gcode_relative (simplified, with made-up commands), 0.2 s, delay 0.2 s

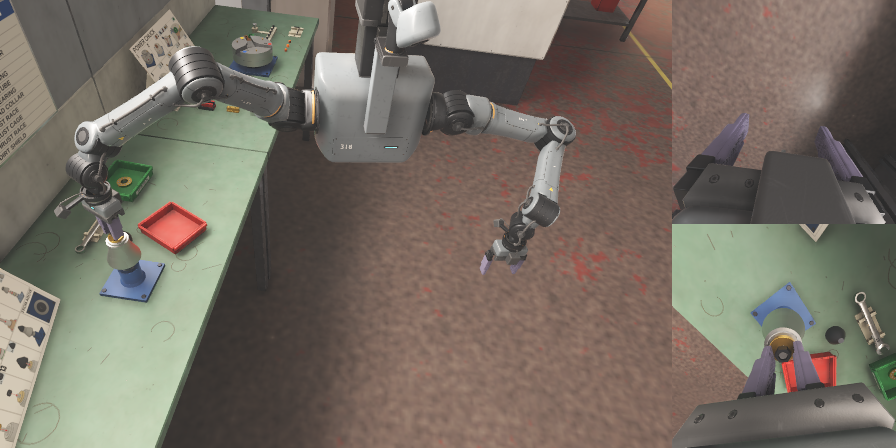R 294 -712 1121, 0 0 -100, -61 -79 0, 27. L 298 444 917, 0 0 -100, 0 -100 0, 94. Base. Camera 1147 -259 2043, -68 12 -72, 9 99 8

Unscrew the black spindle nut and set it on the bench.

T1 G91 G1 X0.2 Y0.3 Z0.1 A0.1 B-0.1 C-7.8 S0.2
